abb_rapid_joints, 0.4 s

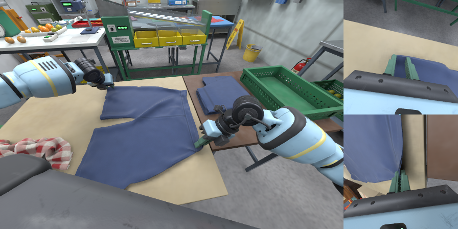R joints 93 34 -68 111 -90 80 48, 425 -42 27, -19 46 -87, 34 -80 -50, 4. L joints 118 59 -100 78 62 -53 -127, 676 501 33, 54 23 -81, 37 -93 -2, 25. Torso joints 348. Base. Camera 209 17 444, 63 14 -76, 22 -98 0
T_ROB_R: MoveAbsJ [92.7,33.6,-67.8,110.8,-90.4,80.3,47.8], vmax, fine, tool0;
T_ROB_R: g_MoveTo 3.6;
T_ROB_L: MoveAbsJ [118.5,59.3,-99.7,78.4,61.7,-53.4,-127.0], vmax, fine, tool0;
T_ROB_L: g_MoveTo 24.6;
Set_torso [347.7];
Set_base [0.0,0.0,0.0];

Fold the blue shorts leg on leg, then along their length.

T_ROB_R: g_MoveTo 5.3;
T_ROB_L: MoveAbsJ [118.0,59.3,-99.7,78.2,61.5,-52.9,-126.8], vmax, fine, tool0;
Set_base [0.0,0.1,0.0];
